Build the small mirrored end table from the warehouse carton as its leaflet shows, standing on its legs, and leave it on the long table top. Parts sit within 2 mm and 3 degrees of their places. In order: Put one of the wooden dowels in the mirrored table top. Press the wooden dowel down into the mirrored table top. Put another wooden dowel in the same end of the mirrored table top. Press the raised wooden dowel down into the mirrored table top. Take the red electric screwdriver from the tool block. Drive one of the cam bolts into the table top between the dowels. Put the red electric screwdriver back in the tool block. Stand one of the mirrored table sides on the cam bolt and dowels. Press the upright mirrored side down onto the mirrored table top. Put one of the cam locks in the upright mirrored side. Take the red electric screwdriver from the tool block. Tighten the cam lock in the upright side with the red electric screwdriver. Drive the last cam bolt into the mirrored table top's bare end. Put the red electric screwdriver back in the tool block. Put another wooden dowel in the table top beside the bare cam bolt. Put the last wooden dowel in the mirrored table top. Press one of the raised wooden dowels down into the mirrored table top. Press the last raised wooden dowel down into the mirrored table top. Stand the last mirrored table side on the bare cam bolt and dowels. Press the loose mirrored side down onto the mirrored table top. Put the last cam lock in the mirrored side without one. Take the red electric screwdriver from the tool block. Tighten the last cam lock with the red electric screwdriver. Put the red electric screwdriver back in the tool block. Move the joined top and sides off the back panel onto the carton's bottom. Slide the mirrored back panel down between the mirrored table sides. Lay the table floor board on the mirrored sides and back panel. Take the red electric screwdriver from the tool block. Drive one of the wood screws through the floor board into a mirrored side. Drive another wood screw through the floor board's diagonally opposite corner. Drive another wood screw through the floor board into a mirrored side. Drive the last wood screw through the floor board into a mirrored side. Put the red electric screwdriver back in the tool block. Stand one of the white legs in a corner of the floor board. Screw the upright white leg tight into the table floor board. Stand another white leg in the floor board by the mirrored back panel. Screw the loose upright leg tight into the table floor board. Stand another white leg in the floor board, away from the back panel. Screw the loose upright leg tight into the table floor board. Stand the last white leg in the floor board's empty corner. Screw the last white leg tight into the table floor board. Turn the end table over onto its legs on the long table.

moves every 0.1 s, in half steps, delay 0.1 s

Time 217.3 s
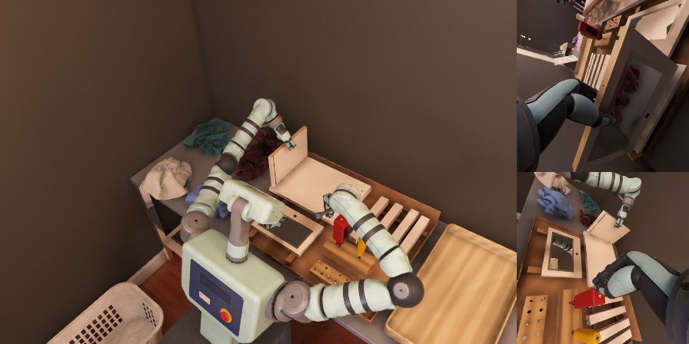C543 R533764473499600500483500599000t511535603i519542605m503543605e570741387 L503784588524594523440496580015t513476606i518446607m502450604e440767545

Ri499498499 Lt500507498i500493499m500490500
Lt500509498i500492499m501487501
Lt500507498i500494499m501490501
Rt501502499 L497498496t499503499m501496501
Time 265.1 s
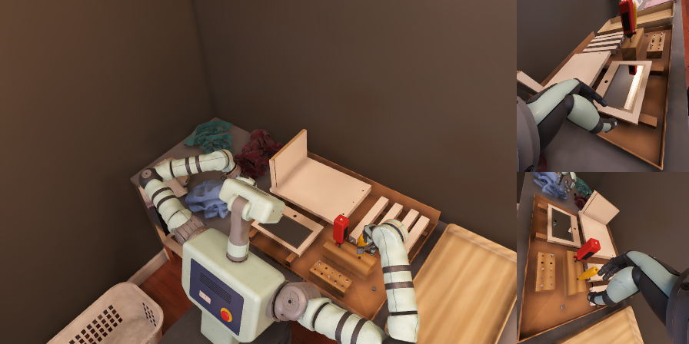C543 R561766441500600500492500600034t512516605i518563605m503563605e561756353 L461802530496594466402491485017t513481604i513440606m506463563e366767532

L556492436541530507500e607554573
L572490435547530503500e640540574
L580488437549530500500e656516559
L582486438551530496500e661498540
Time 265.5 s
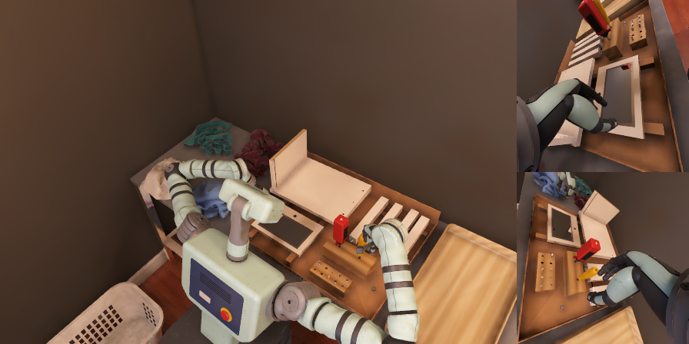C543 R561766441500600500492500600034t512516605i518563605m503563605e561756353 L474801517487599500401487503017t513481604i513440606m506463563e387775545

L583486441551528492500e660488519
L582486442550528489500e654484500
L580488442549528486500e647484483
L579486439546528483500e635486471
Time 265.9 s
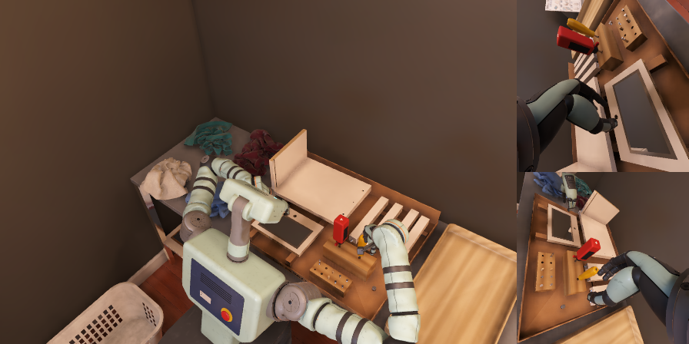C543 R561766441500600500492500600034t512516605i518563605m503563605e561756353 L495799505498590544403487521017t513481604i513440606m506463563e431770549

L579486436546528478500e622492462
L575488434546528476500e611502452
L570490430542528474500e600514447
L566492426540530473500e590528444
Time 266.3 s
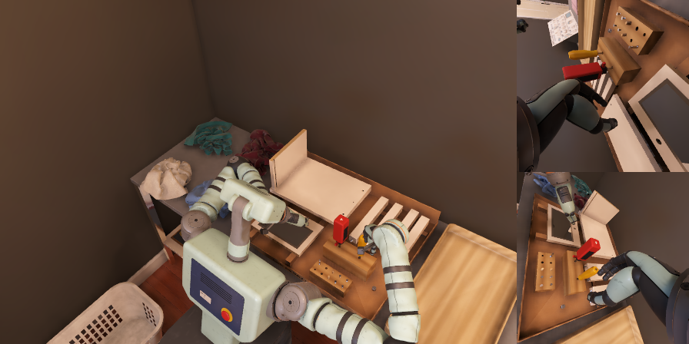C543 R561766441500600500492500600034t512516605i518563605m503563605e561756353 L512796493519571568407491536017t513481604i513440606m506463563e451767541

L563492422537532469500
L558496419533532469500
L550498422530530470500
L540498433526526475500
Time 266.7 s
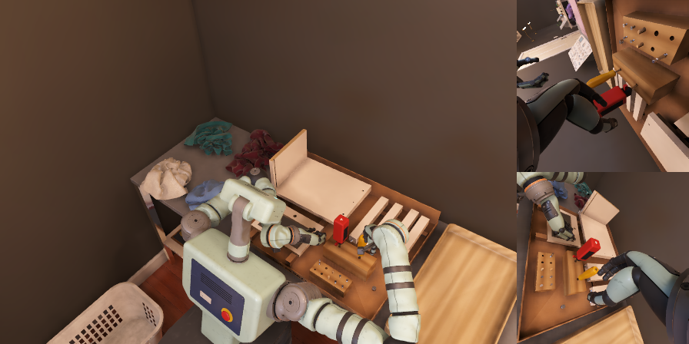C543 R561766441500600500492500600034t512516605i518563605m503563605e561756353 L527795476548543577416498554017t513481604i513440606m506463563e470773528

L527500451516520481500
L514500471508512488500
hold
L498498499500502500500
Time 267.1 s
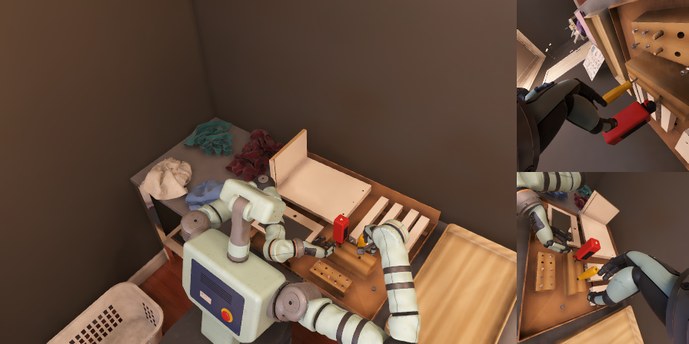C543 R561766441500600501492499600034t512516605i518563605m503563605e561756353 L533794467561527574423501564017t513481604i513440606m506463563e476775521

hold
L498496499
hold
hold
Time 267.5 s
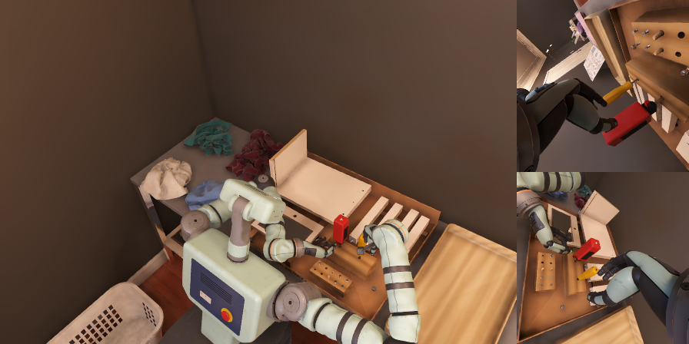C543 R561766441500600501492499600034t512516605i518563605m503563605e561756353 L533794467562527574423500564017t513481604i513440606m506463563e476775521

hold
hold
hold
L495498502
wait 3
Li500499500
Lt500506501i500492501m499500507
Lt500513502i500483501m498494524
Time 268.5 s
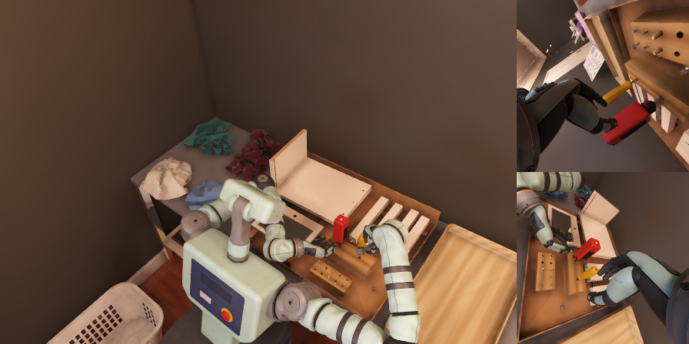C543 R561766441500600501492499600034t512516605i518563605m503563605e561756353 L533794467562527574423500564017t513481604i513440606m506463563e476775521

Lt500523500i503478500m497471539
Lt500523499i504480498m498454534
Li504487497m499458518
Lt500509498m501476504
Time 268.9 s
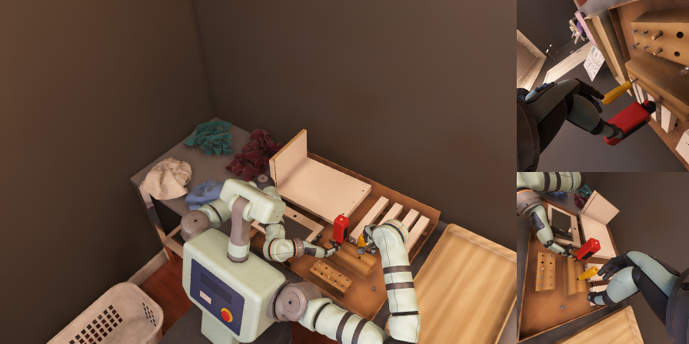C543 R561766441500600501492499600034t512516605i518563605m503563605e561756353 L533794467562527574423500564069t513505605i516415606m502431605e476775521

Lm501487499
Li501497499m501492500
hold
L499498502t500496501i500503500m500505500
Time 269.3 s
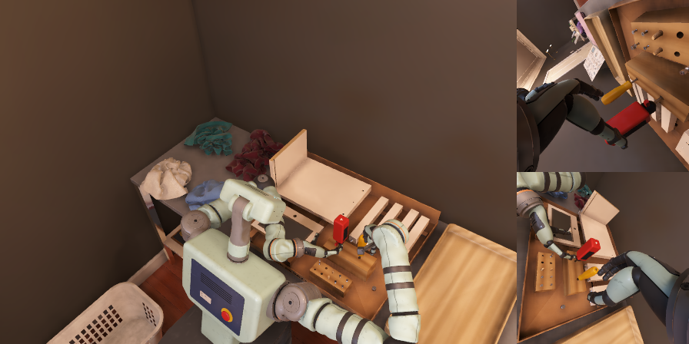C543 R561766441500600501492499600034t512516605i518563605m503563605e561756353 L533794467562527574423500564081t512510603i517414605m503413605e476775521

L505500507i500504500m500505500
L511504514t500495501i500503500e489488513
L516508521t500496500i500499499m500503500
L516508521
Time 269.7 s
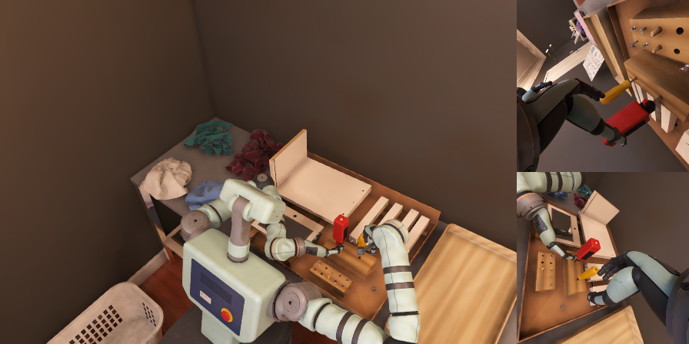C543 R561766441500600501492499600034t512516605i518563605m503563605e561756353 L534795469562527574423500564075t513506604i517420607m504416605e475774522

L512506517i500496499
L506502510t500496501
L501498503t500500501i500494498
Lt500501500i500498499
